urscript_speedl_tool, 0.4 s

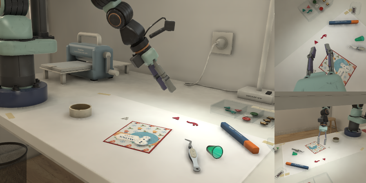R 77 149 648, 58 80 14, 36 -10 -93, 30. Camera 250, 1 25 97, 100 -4 0

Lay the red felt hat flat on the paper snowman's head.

speedl(in_tool([-0.017, -0.039, 0.123, -0.02, 0.27, 0.30]), a=5)
rq_move(173)
